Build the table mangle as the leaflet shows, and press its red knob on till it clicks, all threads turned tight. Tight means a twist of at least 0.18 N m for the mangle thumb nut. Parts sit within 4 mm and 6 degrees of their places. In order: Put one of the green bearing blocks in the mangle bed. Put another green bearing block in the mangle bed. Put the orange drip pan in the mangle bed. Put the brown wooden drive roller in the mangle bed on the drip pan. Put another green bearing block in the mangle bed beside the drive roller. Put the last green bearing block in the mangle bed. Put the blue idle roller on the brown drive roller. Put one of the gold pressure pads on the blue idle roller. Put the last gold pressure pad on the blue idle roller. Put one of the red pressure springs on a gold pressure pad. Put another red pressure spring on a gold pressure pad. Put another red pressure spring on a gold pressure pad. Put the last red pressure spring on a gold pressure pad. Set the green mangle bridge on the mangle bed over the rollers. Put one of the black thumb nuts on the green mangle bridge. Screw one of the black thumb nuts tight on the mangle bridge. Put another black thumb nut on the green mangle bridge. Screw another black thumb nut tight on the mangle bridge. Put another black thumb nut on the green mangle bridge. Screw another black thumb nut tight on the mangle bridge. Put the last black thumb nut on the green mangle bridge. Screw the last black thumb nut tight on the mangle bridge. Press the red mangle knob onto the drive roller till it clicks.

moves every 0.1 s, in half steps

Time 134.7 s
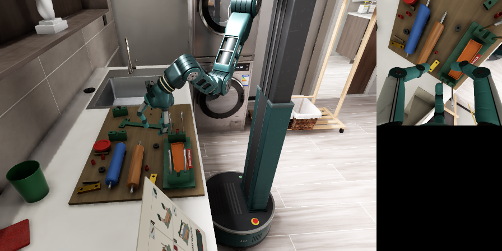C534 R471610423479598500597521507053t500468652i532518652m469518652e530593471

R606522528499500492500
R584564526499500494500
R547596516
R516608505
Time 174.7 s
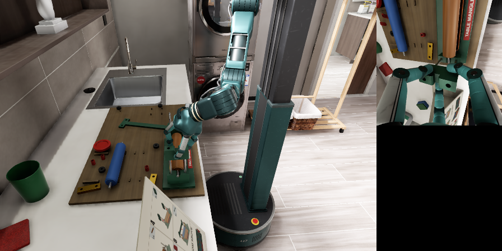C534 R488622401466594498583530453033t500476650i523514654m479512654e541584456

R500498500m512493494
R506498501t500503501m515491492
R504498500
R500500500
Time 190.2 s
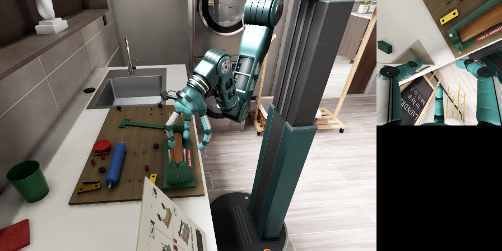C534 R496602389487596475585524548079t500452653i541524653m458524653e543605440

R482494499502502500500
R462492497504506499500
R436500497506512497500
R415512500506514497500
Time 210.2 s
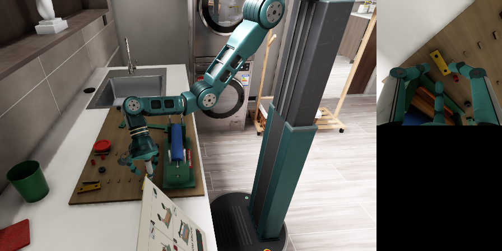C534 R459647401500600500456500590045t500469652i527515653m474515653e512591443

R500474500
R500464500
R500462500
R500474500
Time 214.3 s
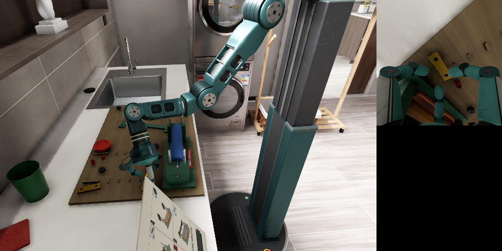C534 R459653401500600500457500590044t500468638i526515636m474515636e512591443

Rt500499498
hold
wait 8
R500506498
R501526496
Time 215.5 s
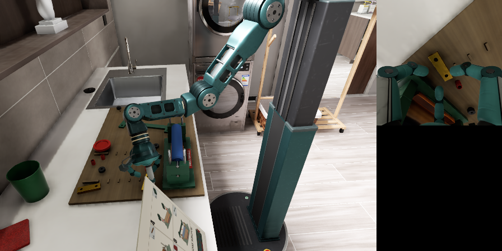C534 R459654401500600500457500590047t500468636i528516637m473516636e512591443

R503544496500498500500
R503546496
R500536498
R500520500
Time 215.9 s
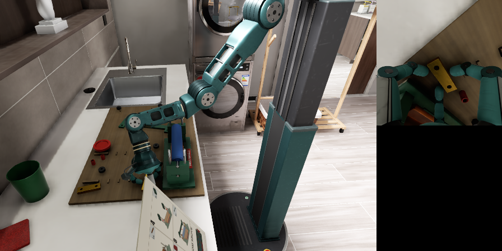C534 R459662400500600500456500590047t500468636i528516637m473516636e511590442

hold
hold
Ri499500500
Rt500504500i496497500m504498500
hold
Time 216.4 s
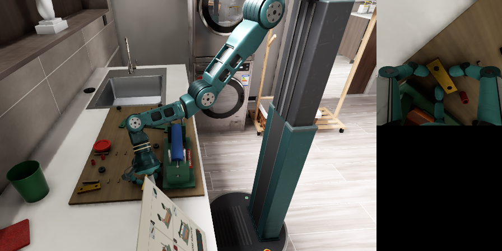C534 R459663400500600500456500590043t500470636i525515637m474515636e511590442

Ri496497500m504498500
Rt500505500i496497500m504498500
R500500500i495497500m504498500
Rt500504500i500500499m504498500
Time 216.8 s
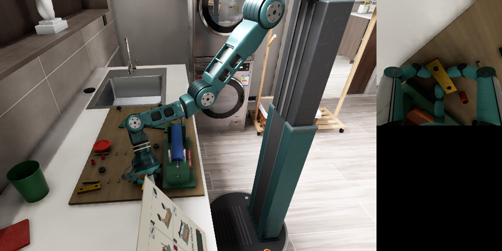C534 R459662400500600500456500590034t500475636i522513637m478513637e511590442

Rt500498500i501500499m504497500
Rm505497500
Rm505497500
Rm505497500
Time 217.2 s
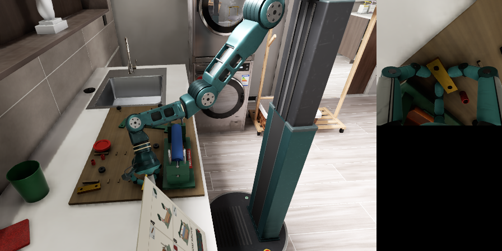C534 R460662400500600500456500590033t500473636i524514637m482510637e511590442

Rt500503499i497498499m503498498
Rt500507498i492495496m507496495
Rt500510495i487493492m511494491
Ri486492492m512493491
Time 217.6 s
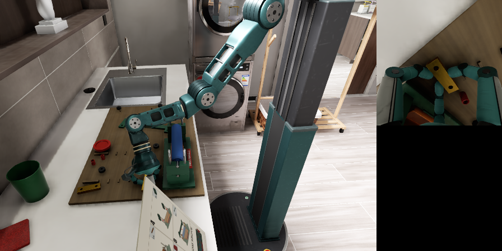C534 R459663400500600500456500590027t500479634i523513636m484509636e511590442

R500500500m511494492
hold
Ri486492492
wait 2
R500486500
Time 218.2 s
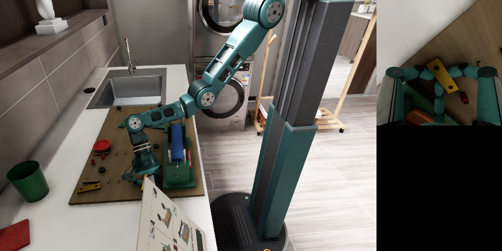C534 R460663400500600500456500590026t500480633i524514636m485509636e511590442

R500468500
R495442503500502500500
R491422507500506500500
R484406526502518500500
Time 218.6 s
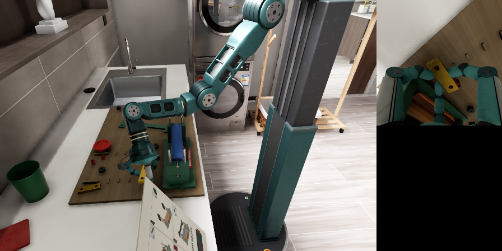C534 R458649401500600500459500591026t500480633i524514636m485509636e512591443

R484398556504532501500
R488402585506546503500
R500412603506556503500
R515422611504566501500
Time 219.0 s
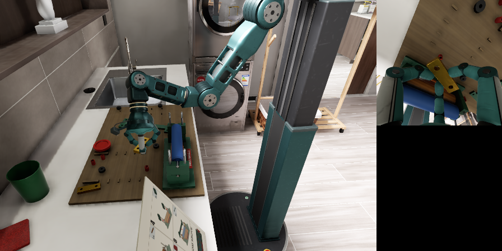C534 R457629420499600503494497600026t500480633i524514636m485509636e515595450

R529430615502572500500
R545440615500576502500
R559448613498580502500
R571458603494580501500
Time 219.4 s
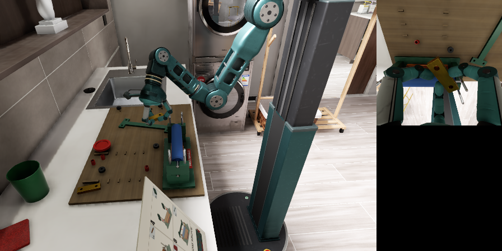C534 R467617444499600502549499587026t500480633i524514636m485509636e524602460

R576466589492578501500
R575482569492566499500
R570500550494552497500
R550518531497534495500
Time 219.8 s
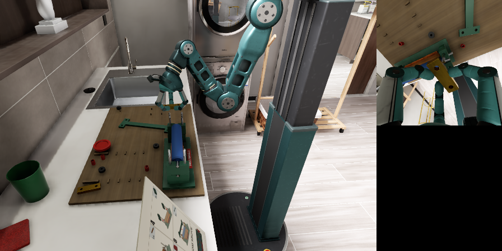C534 R482614457499600496582503558026t500480633i524514636m485509636e538607466

R524530513
R506526503
R500512502502500498500
R498502502
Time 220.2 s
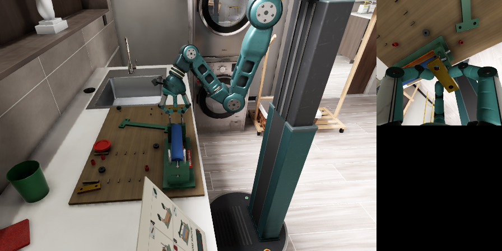C534 R484619458500600496584502555026t500480633i524514636m485509636e545609465

hold
hold
R500500500504502501500
R498504500506506499500
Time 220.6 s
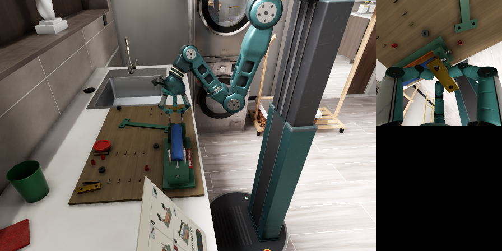C534 R484619459500600498584501554026t500480633i524514636m485509636e545608465

R498508498506506499500
R498508500504504499500
R500510500
R500510500
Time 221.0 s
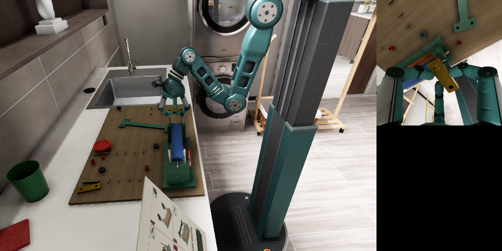C534 R484621458501600500586499552026t500480633i524514636m485509636e545609465

R500512500
R500514500
R500518500
R500524500
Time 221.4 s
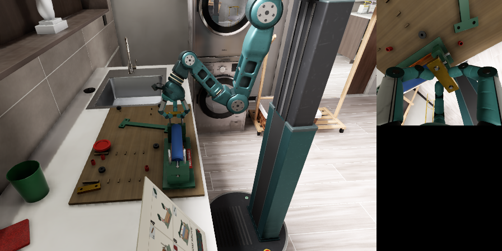C534 R484625458501600500586499552026t500480633i524514636m485509636e548609464

R502526500
R502524500
R500518500
hold
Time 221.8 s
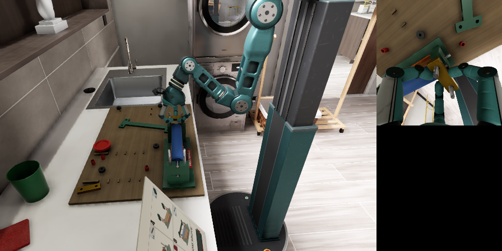C534 R484630459501600500586499552026t500480633i524514636m485509636e552610464

hold
hold
hold
R500512500
R500526500
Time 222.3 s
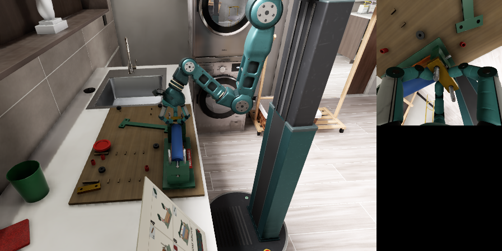C534 R483632459501600500586499552026t500480633i524514636m485509636e552610464

R502520500
hold
R500502500
hold
Ri486492492
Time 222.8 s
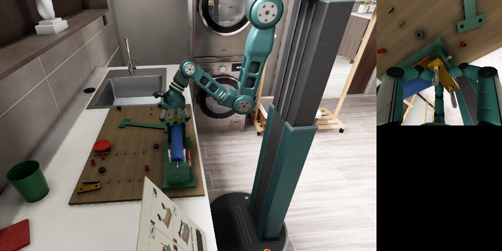C534 R484633458501600500586499552026t500481633i524514636m486508635e554610464

Rt500499500i490494494m504498496
Rt500492502i498499498m494503500
Rt500487504i503502500m487507502
R500502500t500488504i505503501m487508503
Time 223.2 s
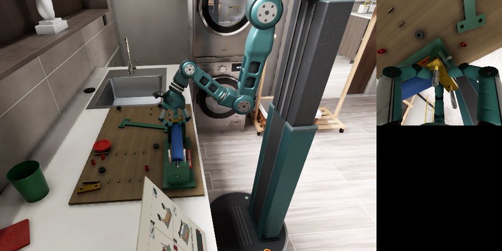C534 R484633459501600500586499552034t500473635i524514636m481511634e554610464

Rt500494501m488507502
R500498500i502501501m495503501
R500484500m499500500
R502474500
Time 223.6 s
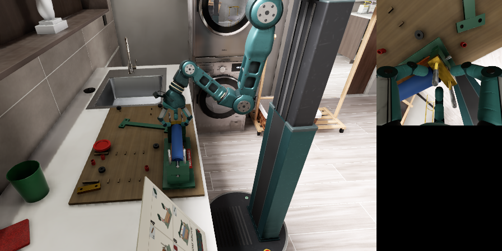C534 R484632459501600500586499552049t500467636i528516637m471517637e554610464

R502480500
hold
hold
hold
Rt500498502i502501502m499501502
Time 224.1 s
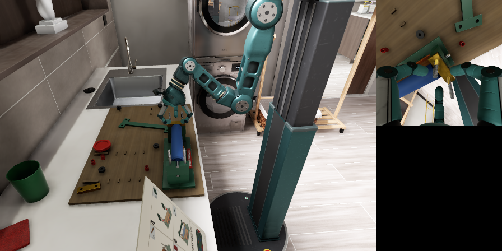C534 R484630459501600500586499552049t500467636i528516637m471517637e552610464

Rt500488511i511506510m490506510
Rt500473516i527516516m473515516
Rt500457513i536521513m465520513
Ri531518505m469518505
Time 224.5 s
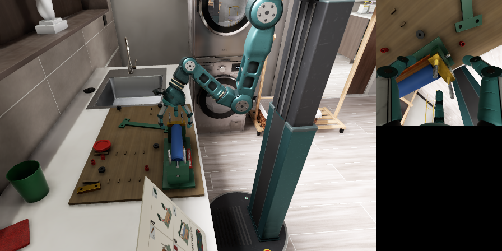C534 R484630459501600500586499552123t500430654i561535654m440535654e552610464

Rt500477499i519511499m481511499
Rt500491498
hold
Rm499501500
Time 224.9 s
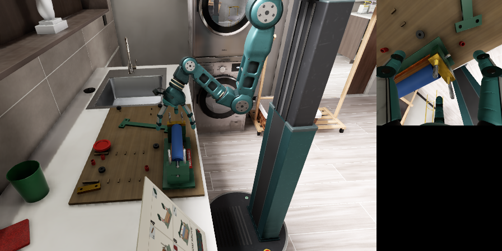C534 R484630459501600500586499552148t500416652i573542653m427542652e552610464

hold
hold
R490490499499498504500t500508500i495497500m506497500
R482480496499498506500t500513500i490494500m511494500
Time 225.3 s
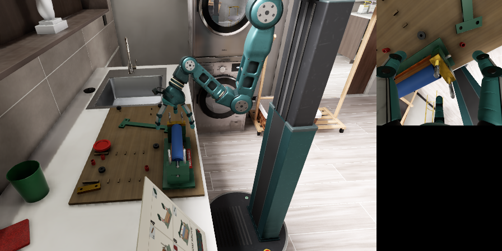C534 R483628458499600500585501552143t500421653i570540653m431540653e552610464

R478476495497498506500t500511500i490494500m510494500
R476474497497498508500t500508500i491495500m510494500
R470466498499496510500t500505500i491495500m510494500
R460452498500494514500t500504500i490495500m510494500
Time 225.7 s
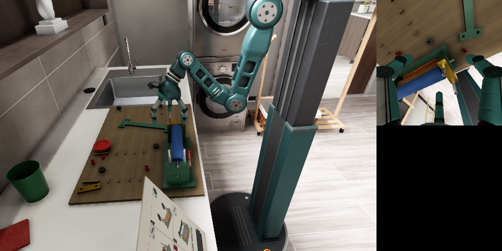C534 R477622458493600498584507554115t500432653i557533653m444532653e546609465

R447434503503490521500t500505500i491495500m510494500
R434418511508486527500t500507500i491495500m510494500
R427406520516482532500t500508500i490494500m510494500
R425400532523478538500t500508500i490494500m510494500
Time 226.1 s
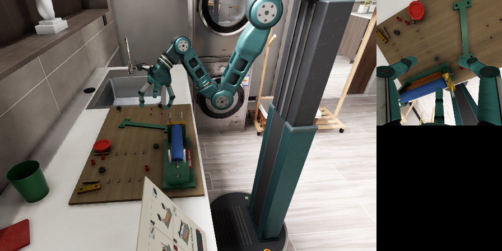C534 R462604461472596505574518565091t500441653i545526653m457525653e532605466

R429396543531478539500t500508500i490494500m510494500
R435396549537478539500t500509500i490494500m510494500
R440396556545478539500t500508500i489494500m511494500
R443396561549480537500t500511500i490494500m505497500
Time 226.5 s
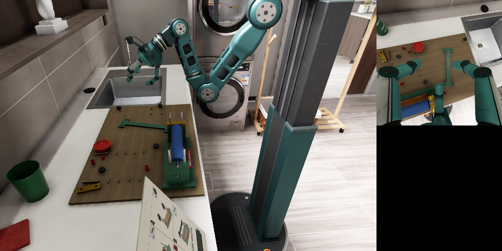C534 R447581472444580524557516581065t500452653i533519653m469518653e518598469

R449394562554482536500t500512500i495497500m505497500
R455392562558482534500t500512500i497498500
R463390564562482533500t500502499i496498499m504498499
R469388560566484531500t500506498i490494497m510494497
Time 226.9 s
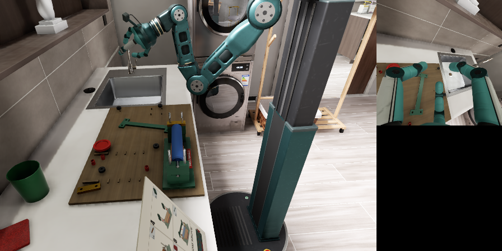C534 R437557486424548543544491589050t500462652i527516652m473516652e509591473

R476386557573486528500t500505500i500500499m499500500
R482384554577486527500t500506499i495497498m505497498
R487388547580488523500t500502501i505503501m495503501
R492394541582490519500
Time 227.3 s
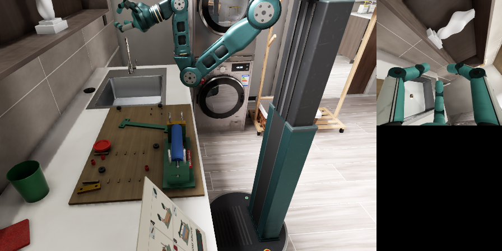C534 R434531497414506550541450576043t500468652i525515651m475514651e502585478

R498402532583492515500t500499501
R502410527583492512500
R505420519584494506500
R508432513583496501500
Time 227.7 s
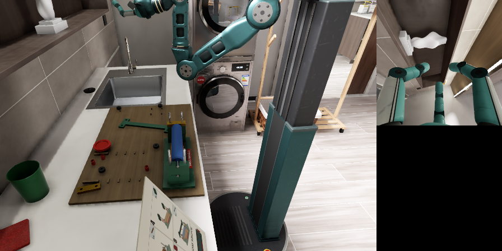C534 R434512503412472538542417537048t500468653i528516652m472516652e499579484

R507444509583496497500
R507456507584496493500
R507470505582498489500
R505484505583500485500
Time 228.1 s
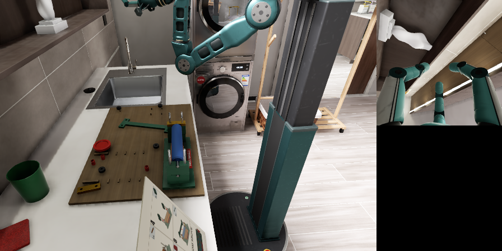C534 R436503504409461515537409483048t500468653i528516652m472516652e498576490

R505498507581500481500
R507510511580500477500
R508524515579500471500
R509534519577500466500
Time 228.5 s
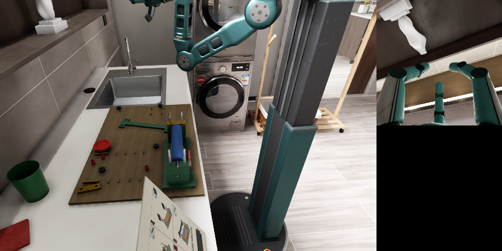C534 R437507506403476495521428433048t500468653i528516652m472516652e499574495

R512546528576500464500
R515556534574500460500
R521566541571500455500
R528574546567500451500
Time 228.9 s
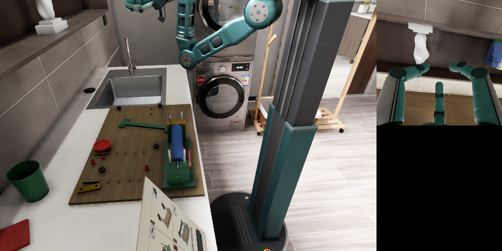C534 R441520514401511491505469405048t500468653i528516652m472516652e502574500

R535582551564500446500
R545586557562498444500
R554590560557496441500
R562594563553498439500
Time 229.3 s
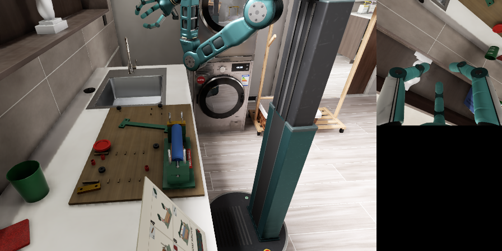C534 R451540527415552503503511401048t500468653i528516652m472516652e506577503

R569596558547496438500
R574596551539494439500
R571594538528494445500
R567592525521494452500
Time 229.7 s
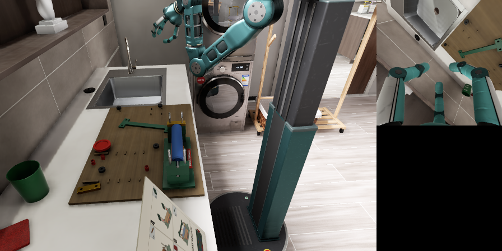C534 R467561537442580517517532407048t500468653i528516652m472516652e513584502

R555584512511496463500
R542570500504496474500
R527550494500498484500
R513532492499498492500
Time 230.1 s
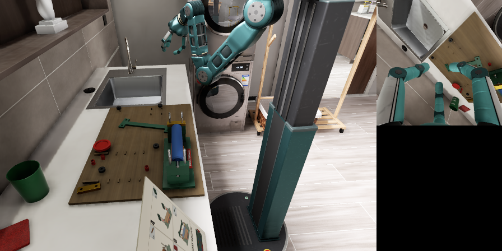C534 R476575537456588518524531408048t500468653i528516652m472516652e521592498

R507522493497500495500
R507518493496500497500
R505512497
hold
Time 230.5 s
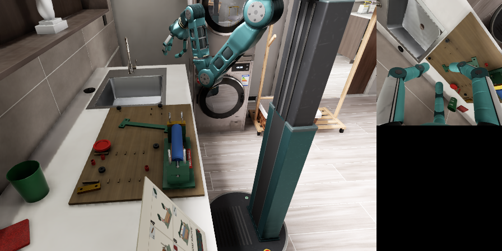C534 R477578536457589517525529408048t500468653i528516652m472516652e523594496

hold
hold
B500500502
B500500507
B500500514
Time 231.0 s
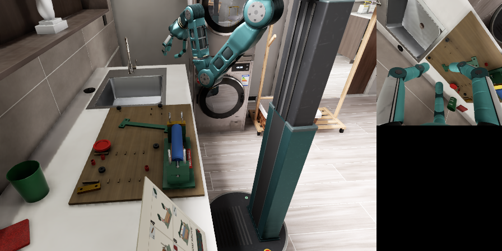C534 R476578535457589516526529408048t500468653i528516652m472516652e523594495

B500500521
B500500528
B500500534
B500500541
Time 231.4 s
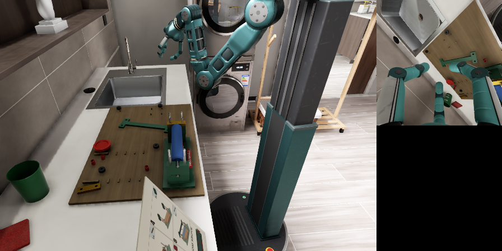C534 R470578525456589512534529411048t500468653i528516652m472516652e521594491

R500500498 B500500547
B500500553
B500500558
B500500563
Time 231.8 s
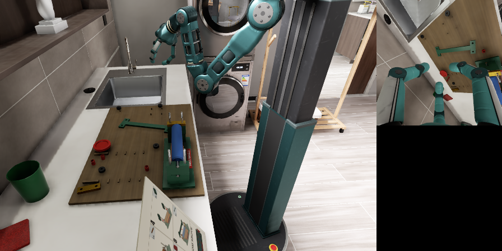C534 R462578506455589505548529417048t500468653i528516652m472516652e518594481

R499500497 B500500567
B500500572
B500500576
B500500579
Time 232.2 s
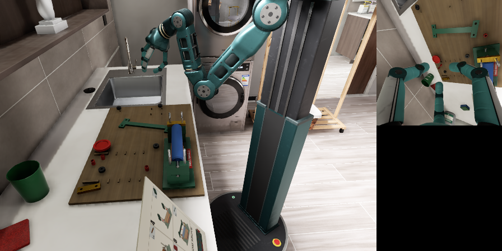C534 R456578480455589495565529430048t500468653i528516652m472516652e516594467

B500500581
B500500584
B500500586
B500500587
